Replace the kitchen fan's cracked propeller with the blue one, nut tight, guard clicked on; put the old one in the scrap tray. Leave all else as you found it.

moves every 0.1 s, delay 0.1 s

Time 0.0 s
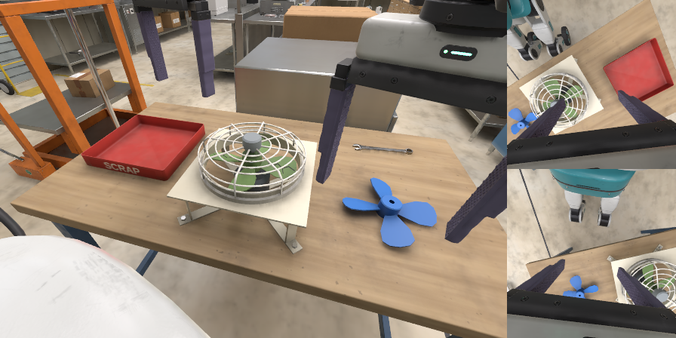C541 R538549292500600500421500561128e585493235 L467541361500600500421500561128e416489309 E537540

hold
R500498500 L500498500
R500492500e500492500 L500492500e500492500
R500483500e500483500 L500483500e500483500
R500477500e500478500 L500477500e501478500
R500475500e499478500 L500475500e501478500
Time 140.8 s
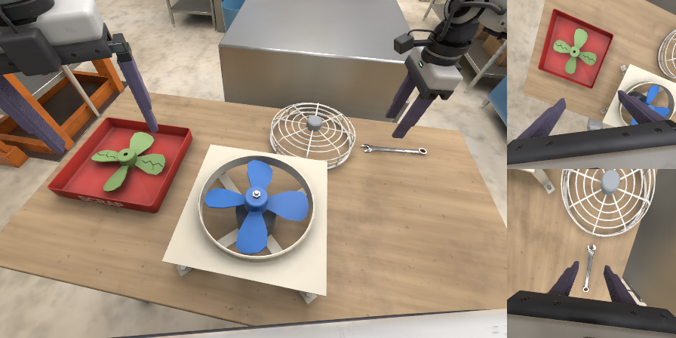C554 R585598358500600500511500599061e610521288 L444565313500600500595500532127e385516271 E496553

R445494510e469494521
R447496509
R450496508
R456497508
R461498507
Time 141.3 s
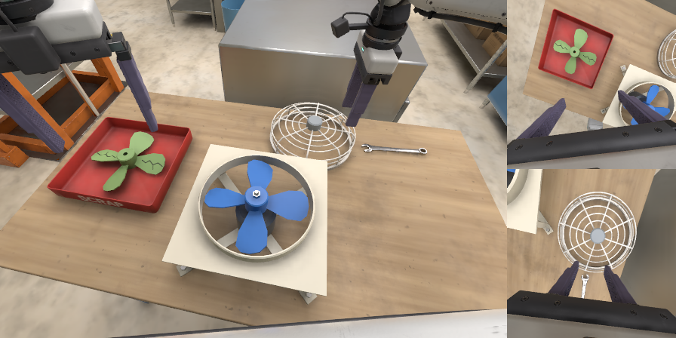C554 R557595363500600500511500599061e593519298 L444565313500600500595500532127e385516271 E496553

R467498506
R473498505
R479498504
R485498503
R492499502
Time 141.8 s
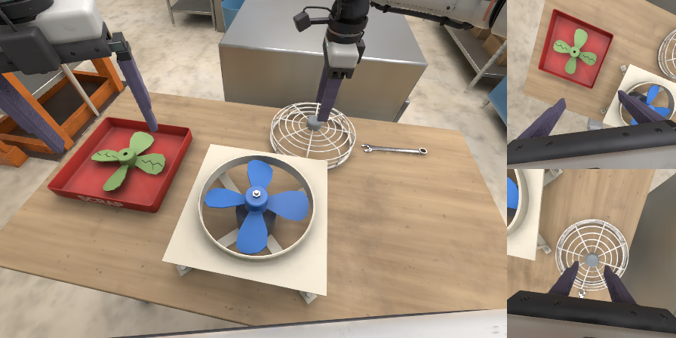C554 R543594366500600500511500599061e582520302 L444565313500600500595500532127e385516271 E496553

hold
hold
R500511500
R500521500
R500523500
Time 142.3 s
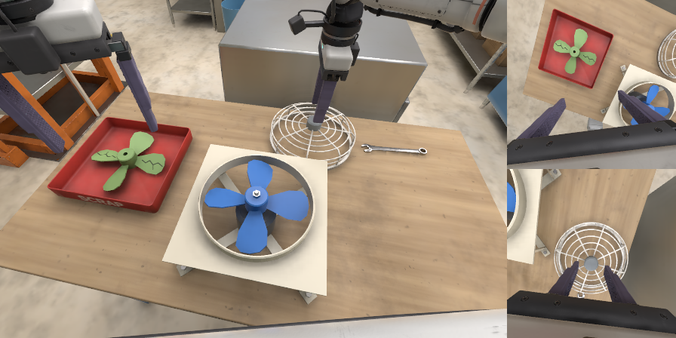C554 R542598366500600500511500599061e582522302 L444565313500600500595500532127e385516271 E496553

R499518500
R499515500
R500511500
R500506500
hold
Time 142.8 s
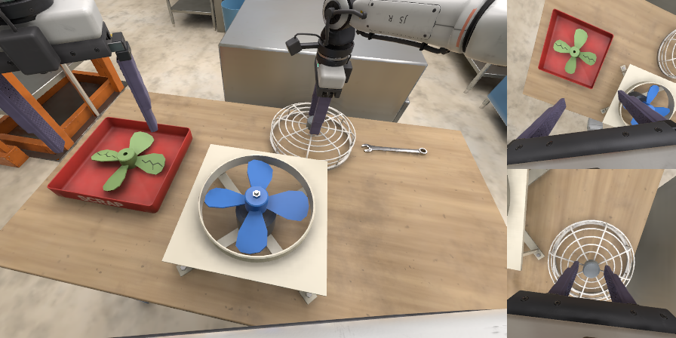C554 R542606366500600500511500599061e581525303 L444565313500600500595500532127e385516271 E496553

R500500500
R500500500500500500462
hold
hold
hold
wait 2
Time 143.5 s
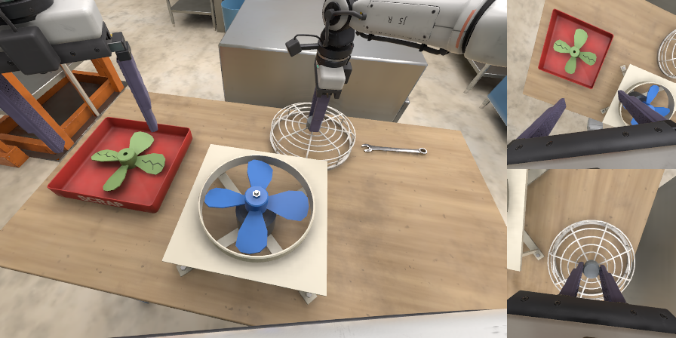C554 R542606366500600500511500599038e581526303 L444565313500600500595500532127e385516271 E496553

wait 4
R500481500
R500461500
R500447500
R500443499
R498442496e494471496
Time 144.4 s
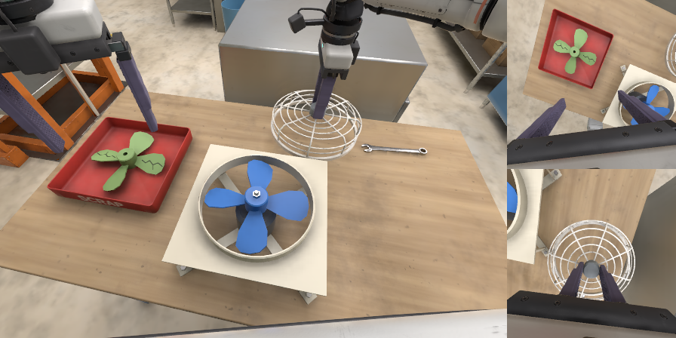C554 R542588366500600500511500599038e582516301 L444565313500600500595500532127e385516271 E496553

R493446490e495471494
R485459477500498500500
R478473464500496500500
R474486455500495500500
R470495451499496500500
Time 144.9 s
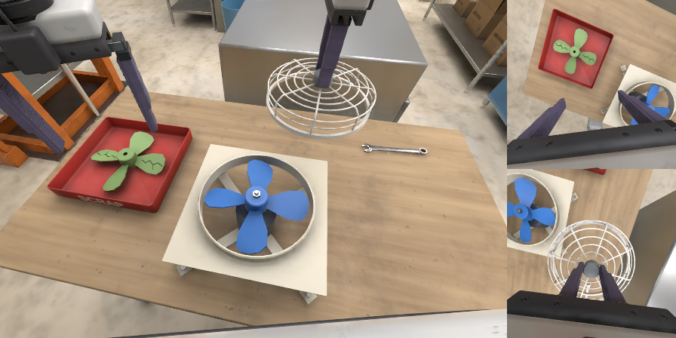C554 R535566354500600501508499600038e585504296 L444565313500600500595500532127e385516271 E496553

R468499448499496500500
R468500447499495500500e501489495
R468500447499495501500e497489496
R467500447498496501500e492490498
R470501452499496500500e489491499
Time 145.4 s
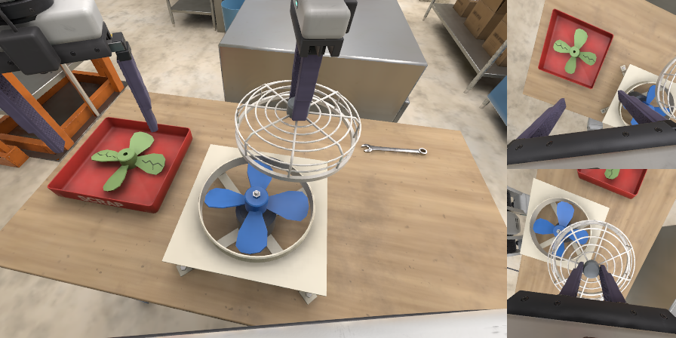C554 R518565326500600501499499600038e585498294 L444565313500600500595500532127e385516271 E496553

R473501457499496500500e487492500
R477504462499496501500e487494501
R480508468499497501500
R485515477
R491521485
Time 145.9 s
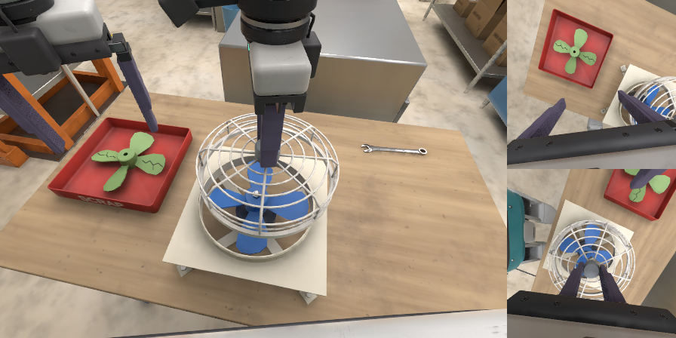C554 R505568305500600500493500600038e578496294 L444565313500600500595500532127e385516271 E496553

R495521492
R498516497500499500500
R500509499
hold
hold
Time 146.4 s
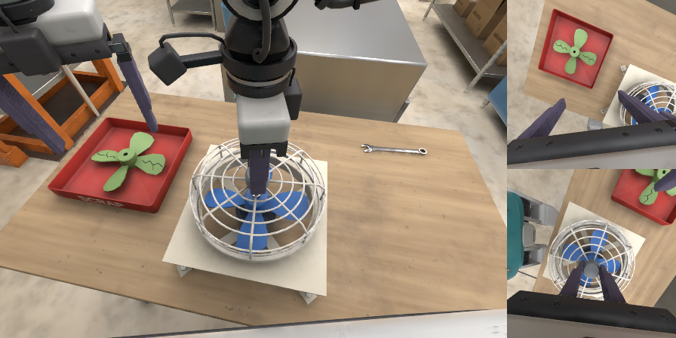C554 R503577301500600500492500600038e577498296 L444565313500600500595500532127e385516271 E496553

hold
R500500501
R499502501
R499504500
R499505500
R500505500
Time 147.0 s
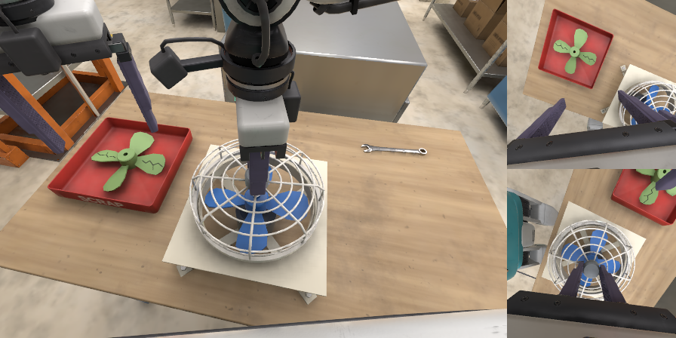C554 R503578302500600500492500600038e576499297 L444565313500600500595500532127e385516271 E496553

R500505499
R500505499
R500505500
R500505500
R500505500
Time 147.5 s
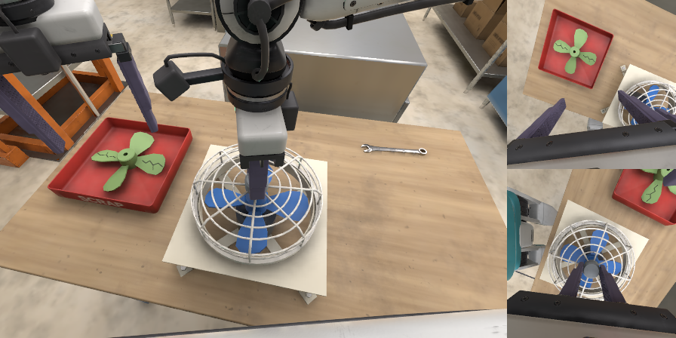C554 R502581302500600500492500600038e576500297 L444565313500600500595500532127e385516271 E496553

R500505500
R500505500
R500505500
R500505500
R501508500
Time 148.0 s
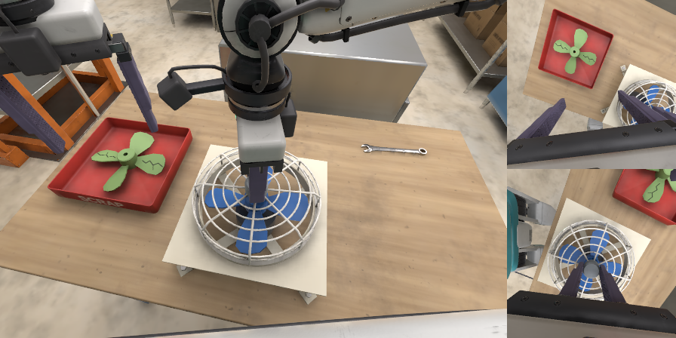C554 R502584302500600500492500600038e576501298 L444565313500600500595500532127e385516271 E496553

R501510500
R501512500
R501515500
R500517500
R500500501
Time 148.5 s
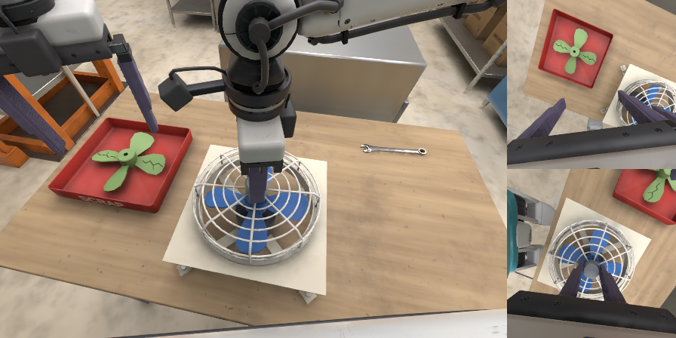C554 R502584302500600501492499600039e576502299 L444565314500600501595500532127e385516271 E496553

hold
hold
hold
hold
hold
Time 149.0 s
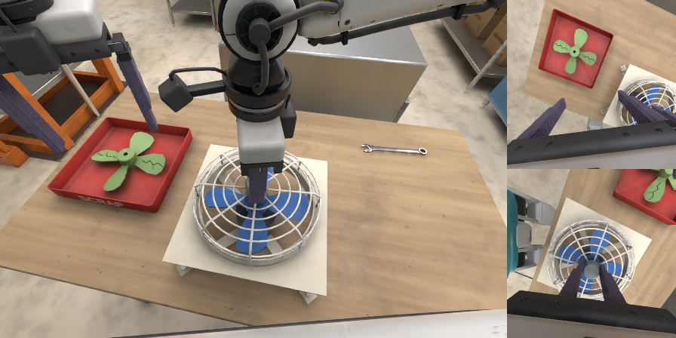C554 R502584302500600500492500600038e576502298 L444565313500600500595500532127e385516271 E496553

R500496500
R500495500
hold
hold
R500499499
hold
hold
hold
R500499500
hold
hold
hold
R500500500500500500522
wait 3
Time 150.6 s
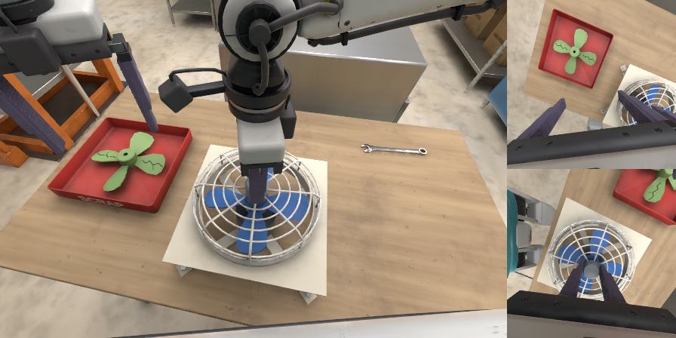C554 R502584302500600500492500600038e576502298 L444565313500600500595500532127e385516271 E496553

hold
hold
R500496500
R500480500
R501464500
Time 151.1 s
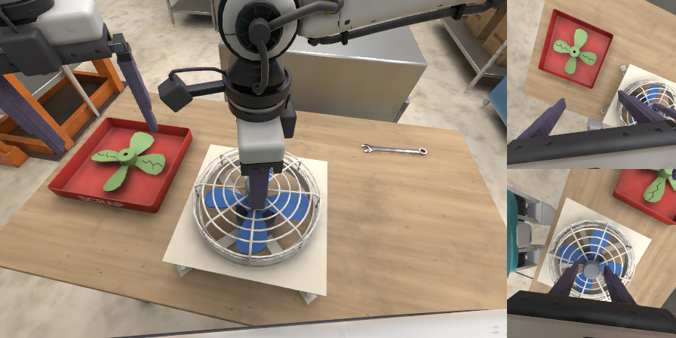C554 R502583302500600500492500600060e576500297 L444565313500600500595500532127e385516271 E496553

R505461500
R511467501499501500540
R522477502499501500540
R531486503500500500540
R537494504500500499540e533501488
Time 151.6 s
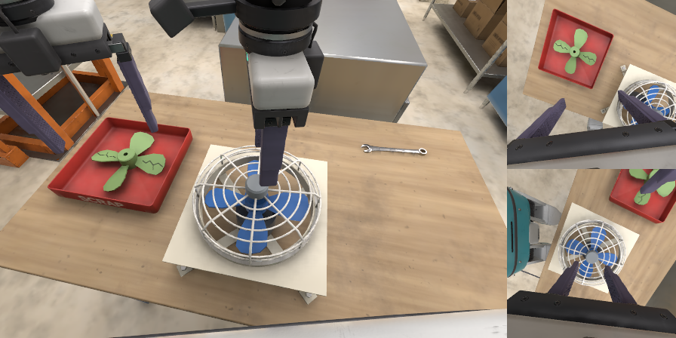C554 R509566302499600500492500600084e586496292 L444565313500600500595500532127e385516271 E496553

R542499505500500499533e536504486
R549500505e543509482
R556500506e547514477
R557500506e545516474
R554500505e539516473 L500500500
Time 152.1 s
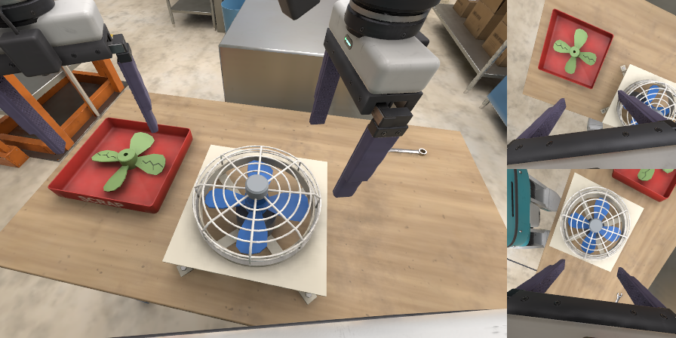C554 R536565305499600500492500600128e610502281 L444565313500600500595500532127e385516271 E496553

R548500505e533515474
R543500504e526514477
R536500504e520512481
R529500504e514509485
R522500503
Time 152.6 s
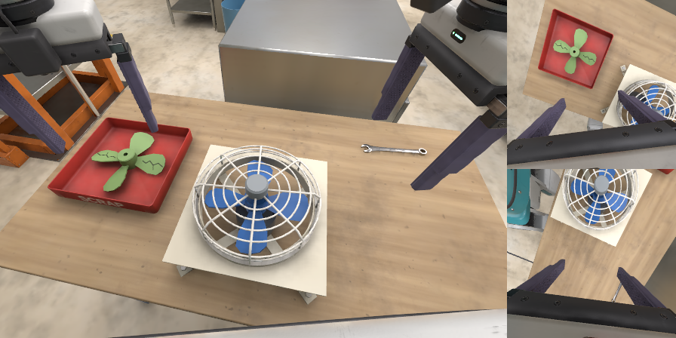C554 R559565307499600500492500600128e624510268 L444565313500600500595500532127e385516271 E496553

R516500502
R509500501
hold
hold
hold
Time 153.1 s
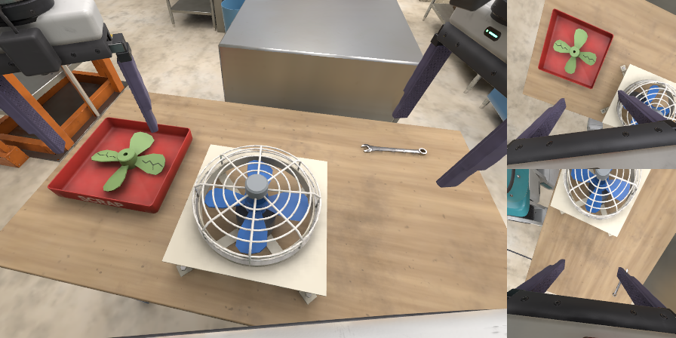C554 R565565308500600500492500600128e626511266 L444565313500600500595500532127e385516271 E496553

hold
hold
hold
hold
hold
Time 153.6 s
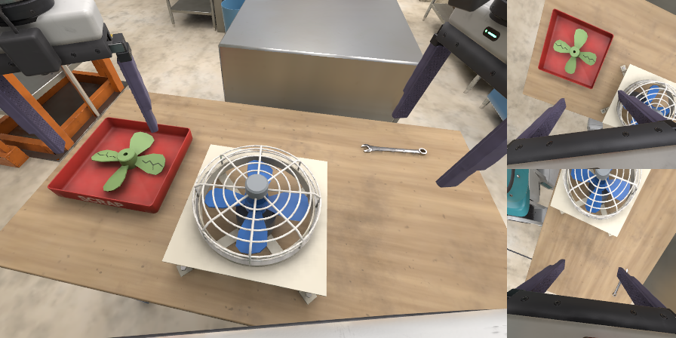C554 R565565308500600500492500600128e626511266 L444565313500600500595500532127e385516271 E496553

hold
hold
hold
hold
hold
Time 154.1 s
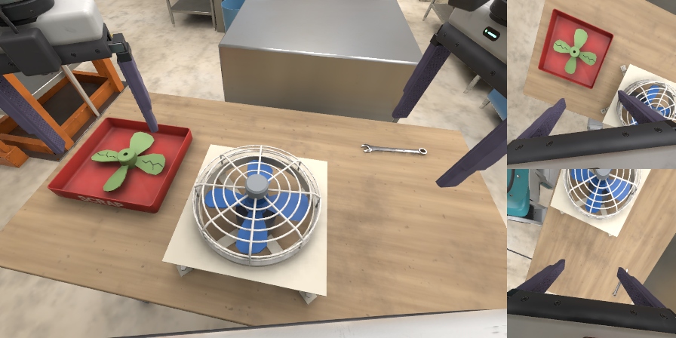C554 R565565308500600500492500600128e626511266 L444565313500600500595500532127e385516271 E496553

done
